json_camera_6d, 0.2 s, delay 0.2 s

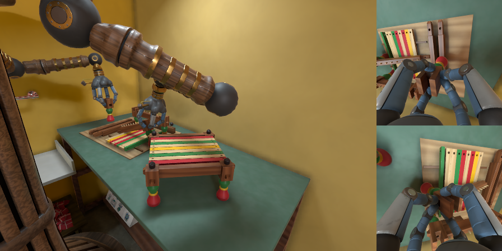R -217 0 1034, -31 83 47, -16 -54 83, 25, tips 0 -17 169, 29 -13 174, -10 27 173, -12 -4 167. L -543 -147 1219, 17 96 20, -98 19 -5, 27, tips 0 14 171, 32 6 176, -10 -32 175, -10 4 169. Base. Camera 517, 3 -93 -37
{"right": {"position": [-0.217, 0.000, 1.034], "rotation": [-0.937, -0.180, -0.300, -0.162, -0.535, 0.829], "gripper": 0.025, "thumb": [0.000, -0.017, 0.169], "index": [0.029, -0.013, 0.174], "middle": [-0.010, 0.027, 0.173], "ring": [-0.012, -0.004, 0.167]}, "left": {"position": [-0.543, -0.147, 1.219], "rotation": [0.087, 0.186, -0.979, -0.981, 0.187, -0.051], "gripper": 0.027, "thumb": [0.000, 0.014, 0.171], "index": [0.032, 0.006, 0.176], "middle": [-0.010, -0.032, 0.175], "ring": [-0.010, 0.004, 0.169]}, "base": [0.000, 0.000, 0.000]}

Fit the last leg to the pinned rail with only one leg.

{"right": {"position": [-0.217, 0.000, 1.034], "rotation": [-0.937, -0.180, -0.300, -0.162, -0.536, 0.829], "gripper": 0.028, "thumb": [0.000, -0.018, 0.169], "index": [0.031, -0.014, 0.174], "middle": [-0.010, 0.030, 0.174], "ring": [-0.014, -0.004, 0.167]}, "left": {"position": [-0.543, -0.147, 1.219], "rotation": [0.087, 0.185, -0.979, -0.981, 0.188, -0.051], "gripper": 0.012, "thumb": [0.000, 0.007, 0.167], "index": [-0.004, -0.007, 0.153], "middle": [0.005, 0.005, 0.152], "ring": [0.006, 0.000, 0.157]}, "base": [0.000, 0.000, 0.000]}
